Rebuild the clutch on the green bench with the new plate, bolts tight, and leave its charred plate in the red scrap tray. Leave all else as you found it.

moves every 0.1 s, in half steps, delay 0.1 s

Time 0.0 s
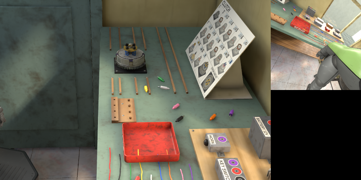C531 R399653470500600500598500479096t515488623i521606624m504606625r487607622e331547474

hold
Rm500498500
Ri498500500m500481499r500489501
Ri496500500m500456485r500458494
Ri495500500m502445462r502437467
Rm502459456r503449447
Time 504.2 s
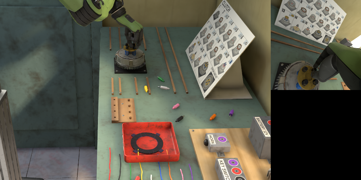C531 R502671631506600498583494445001t515536624i516560626m507544568r490541561e458612576

R495500493526588475500i501491497m500500497r500501497
R495500496520568479500i501493498
R496502498511546485500t501504499i500496499
R499500498506524491500r500500501
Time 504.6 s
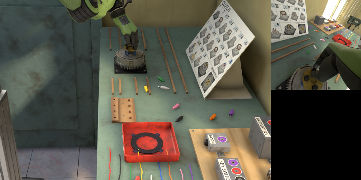C531 R501672630522597507543497410000t516536624i516558625m507544567r490542559e456613582

Rm500500501
hold
hold
Rt500502500i500498500
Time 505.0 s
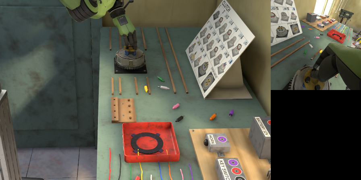C531 R501672630527596507533498406001t515536624i516558625m507544567r490542560e455613583

R502498499498494501500t500501500i500501500m500500499
R502492499493478507500t500499500i500502500
R504486499487456514500t500497500i500503500
R507482503478428520500
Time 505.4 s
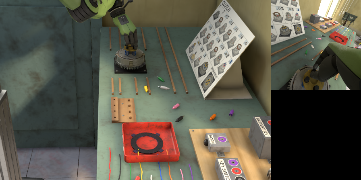C531 R501671630523597507543496410003t515534625i516560625m507544566r490542560e456613582

R506482505469406526500m500500501
R504488512465396527500m500499503r500499503
R501494516466394521500m499500505r500499504
R501500519469392514500m499500505r500499505
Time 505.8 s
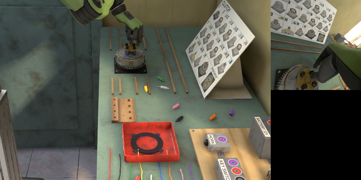C531 R502668631505600494590493457005t515532625i516562626m507543568r490541561e460611574

R498502518470392506500m499500504
R495500518473392499500m500500502
R491500518474392494500m500500502
R490502517475392488500
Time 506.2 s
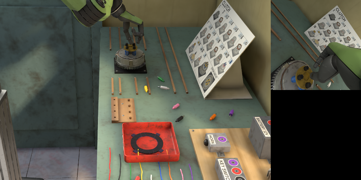C531 R502668634513597478594495533005t515532625i516562626m506543573r490541565e463609564

R489502515477392482500r500500501
R491502511480392478500
R490506507485392474500
R493510500492392474500
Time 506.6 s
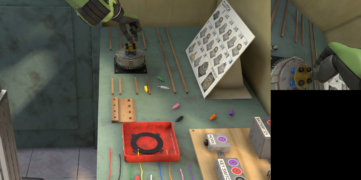C531 R501668637546588488534496594005t515532625i516562626m506543574r490541566e470601550

R494516495497394475500
R497520492502412482500
R499520491505436487500
R499512496505466494500
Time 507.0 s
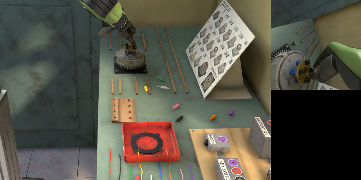C531 R501671638556581518476495597005t515532625i516562626m506543574r490541566e474594544

hold
Rt500499500
hold
R502502499500500500500t501500500i500498500
Rt501506498i501493498m500500499r500500499
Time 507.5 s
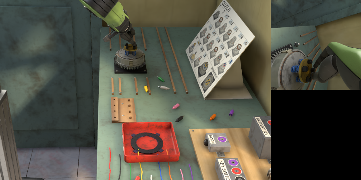C531 R501671638555580525467494594005t515533624i516562626m506543574r490541566e474593543

R500500500500504500500t502514496i502486495m500500497r500500497
R499500503498512501500t502514496i502487495
R501500504496522505500i502487495m500500497r500500497
R499500506495544511500t502512496m500500497r500500497
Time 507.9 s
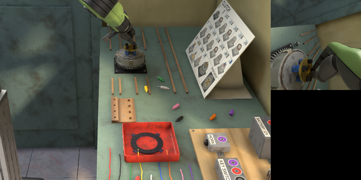C531 R501672637556580521472495596000t515536623i516557624m506544571r490541563e474594544

R501498509496566515500t502513495m500500497
R504498509499586523500t502513496m500500497r500500497
R507498510504600527500t502514495i502487495m500500497
R507498507509606528500t503515494i502485494m500500497r500501497
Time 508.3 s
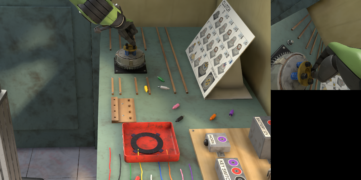C531 R501672638551586497513496599000t514537623i516557624m506544568r490541561e470600548

R511498505517606527500t503515495m500500497r500501497
R510496500523608526500t503514495i502486495m500500497
R510496498526608521500
R509496496529608514500t503513495i502488495m500501498r500501499
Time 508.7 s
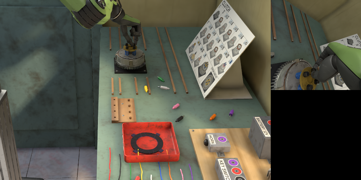C531 R501672638521595479578496562000t514537623i516557624m506544565r490542557e463609561

R505498494528608509500t503512496i502489496
R505498494527608503500t504511496i502490496
R503498493523608498500
R503500493520608494500t503510497
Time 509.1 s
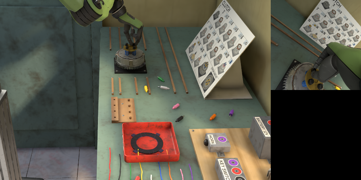C531 R501672638500600493598499480000t514537623i516557625m506545563r490543556e459612576

R499500496516606491500t503512496i502489496
R498500497513600486500t503514495i502487495
R498500497510590483500i502486495
R499500498509570484500
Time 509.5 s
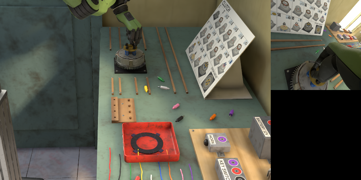C531 R501672638504600502565499424000t515537623i517558625m506545563r490543556e456611588

R499500498505548487500
R499500498504524492500t503513496
Rt503512496i502487495
Ri501488496
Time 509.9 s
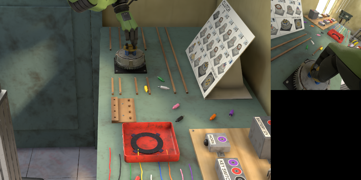C531 R501672638515599504533499406000t515537623i517557625m506545563r490543556e454609596

Rt503511496i501489496
Rt502508497i501492497
Rt500503499i501497499
R502498499498494501500t500499500i501501500
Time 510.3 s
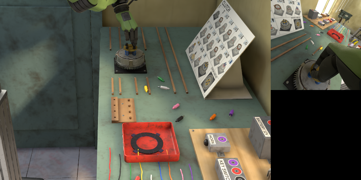C531 R501672638515599504533499406000t515537623i516557625m506545563r490543556e454609595

R502492499496478508500t500498500i500502500
R504486499492456513500
R503482498490428514500
R501484497487404514500t500499500m500500502r500499502
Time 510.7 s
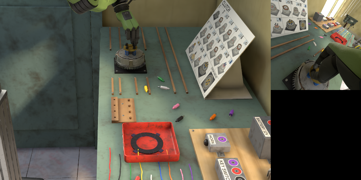C531 R501670638508600502553498415003t515534623i517559625m506545563r490543556e456610589

R495490493484394511500i499501500m500499505r500499505
R493496493481392508500t500498501i499502501m500499504r500499505
R487500492478392503500t500498501m500499507r500499506
R483500493473390499500m500500504r500499505
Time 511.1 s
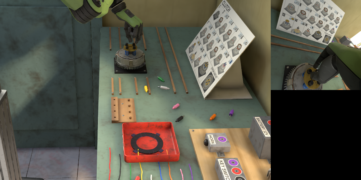C531 R501668636502600495594497465004t515533624i516561625m506544567r490542560e459611575

R482500491472392495500m500501504r500499504
R480502489472392491500m500500502
R478502486474392487500m500500502
R478502486479394483500m500500502
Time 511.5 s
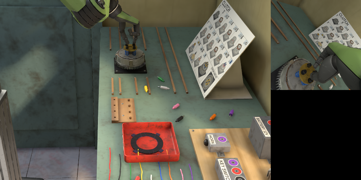C531 R498668633515597481590494542006t515532624i516562626m507544572r490540565e464608558

R480504485483394483500m500500502
R481506484487392482500
R485510486491390484500
R491516487494396485500
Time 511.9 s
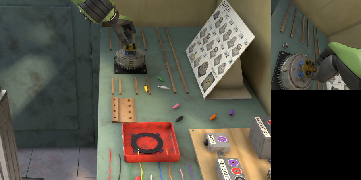C531 R495668631540591490534495594006t515532624i516562626m507544574r490540566e473596544

R496520488498414487500
R500518493502438489500
R499510496503466493500
hold
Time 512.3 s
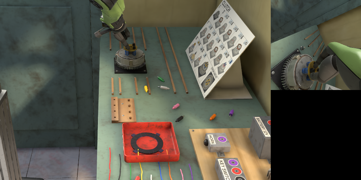C531 R494671629548586516472497596006t515532624i516562626m507544574r490540566e478585540

R500500500500498500500
hold
hold
R500500500500502500500t500503500i500497500
R501500502500504500500t501506498i501493498
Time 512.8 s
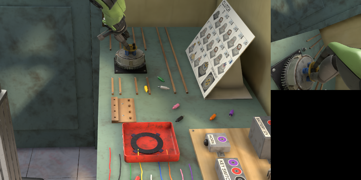C531 R494671629548586520467497594006t515532624i516562626m507544574r490540566e478585540

R501500502499512503500t501514496i502486495m500500497r500500498
R501500502499522506500t502518494i503482493r500500497
R501500504498544508500t501510497i502491497m500500497
R502500506499566513500t501506498i501494498m500500497r500500497
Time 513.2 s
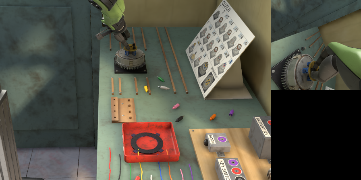C531 R494672630548587513478497598000t515536624i516557625m507544571r490540563e477588540

R503498508503586518500t500503499i500497499m500500497r500500497
R505500507505600521500m500500497
R506498505508606522500m500500497r500501498
R508498504511608519500t501505499i501495499m500500497r500501498
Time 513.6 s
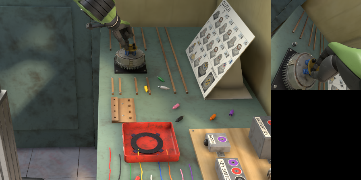C531 R494672630539592491532496595001t515535624i516557625m507544568r490540560e471597543

R508496502515608519500t502507498i501493498m500500497r500501498
R507496500520608515500t502508498i501492498r500501498
R508496497524606510500t502509498i501491497m500501498r500501498
R507498495526606506500m500501498
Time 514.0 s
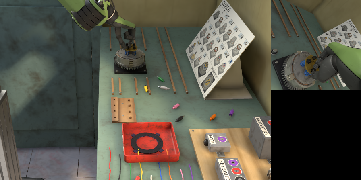C531 R494672630513597481589497545000t514536624i516557625m507544565r490542558e463608555

R503498493527608501500r500501498
R502498492528608495500t503506498i501494498r500501499
R500500493526608489500t503504499i501496499m500500501r500500501
R498502494526606485500t502499500i500499500m500499502r500499502
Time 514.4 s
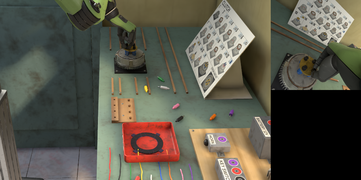C531 R494671630503600498592497461001t513535624i516558625m507545563r490543556e457614569

R495502496527598479500i499500500m500499505r500498505
R496502498525588476500i500499500m499499506r500498505
R500504500521568478500t505501500m499499506r500499505
R503504501516548481500
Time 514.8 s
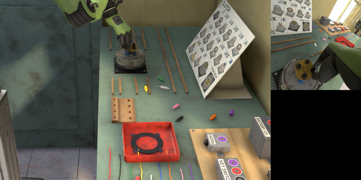C531 R493672629518598509553498415003t509533624i516559626m507544568r490541561e454615576

R506502501509526489500m500500502r500500502
Rt509501501i500499499m500500502r500500503
Rt510501501m500500502
Rt512501501m500500502
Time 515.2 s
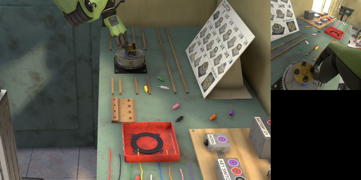C531 R492672629528596510532501405001t507534623i516559626m506543572r490541564e452616579

R511502502t514497501i499503500
R511502502500498500500t515497501i499504500
R514498503498494501500t516496501
R517492503493476507500t518496501i500502500
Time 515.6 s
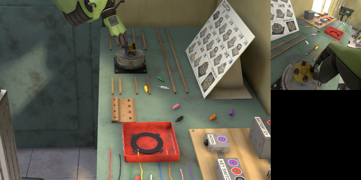C531 R492672629527596510533501406003t508534623i515561625m506543574r490541566e452616579

R518486505486456515500t518497501
R519480506478428520500t519498501
R513484505473404524500t501501500
R508488509472392519500t496500500
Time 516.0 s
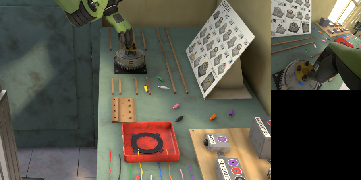C531 R495669630510599504573496432007t525530625i516562625m506543574r490541566e457614573

R502494510471390515500t491501500
R499498516474390508500t493501500
R496502519475390503500
R496502519473392497500
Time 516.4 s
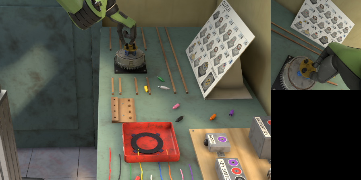C531 R494668632505599490600495505006t516531625i516562625m506543574r490541566e461611562

R494500519474392491500
R493500517475392485500
R490502514476392480500
R490502510478392476500
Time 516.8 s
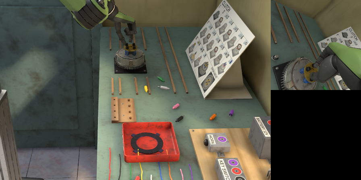C531 R494668635523596482574495567006t515532625i516562625m506543574r490541566e464607555

R490504507483392473500
R492510503489392471500
R493516497495396472500
R495520493499414474500
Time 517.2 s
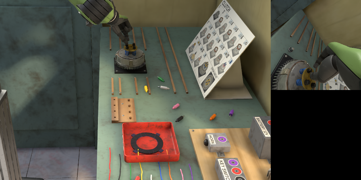C531 R493669637550587501505495600006t515532625i516562625m506543574r490541566e470599546

R497520492501436480500
R498514497501466487500
R499506498
R500500500500498500500
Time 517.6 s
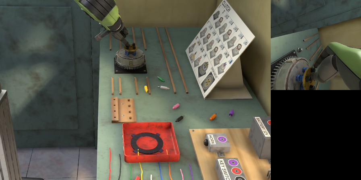C531 R493672637556580522467497594005t514532624i516562625m506543574r490541566e472594542

R500500500t501499500
hold
Rt500503500i500497500
R500500500501502502500t501505499i500496499
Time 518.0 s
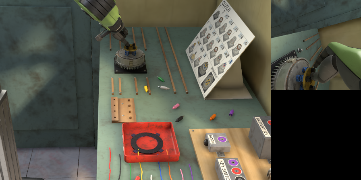C531 R493672637556580523466497594005t514533624i516562625m506543574r490541566e473594542

R500500500499504503500t502515495i502486495m500500498r500500498
R499498503501512504500t503525490i504477490m500500497r500500497
R498498504498522508500t503522491i504480491m500500497
R499496506499544516500t503522491i503480491m500500497r500500497
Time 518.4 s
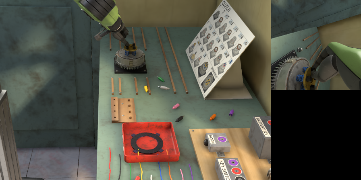C531 R494672637555581519472496596000t515537623i519557624m506543572r490541564e472595542

R500498507500564522500m500500497r500500497
R503496508501586526500t505521491i499483492m500500497
R506494508503600529500t505518493i502487495m500500497r500500497
R509496506510606532500t506514496i502491497m500500497
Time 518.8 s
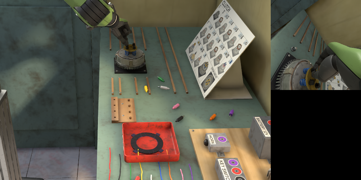C531 R493672637544590494522496597000t513537623i516556624m506544568r490541560e468601546

R509498503518606529500t506513496m500500497r500501497
R512498499524608527500m500500497
R509498496528608522500t506512496i500492497r500501498
R508500494529608517500t506511496i500492497m500501498r500501499
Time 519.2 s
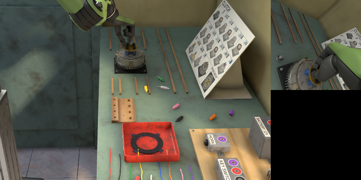C531 R494672637514598484584496554000t513537623i517557624m506544564r490542557e462610557

R508500494527608511500t506510497
R505500494522608507500m500501499r500501499
R503500493517608503500t504513496i502490497
R502500496512610499500i502489496
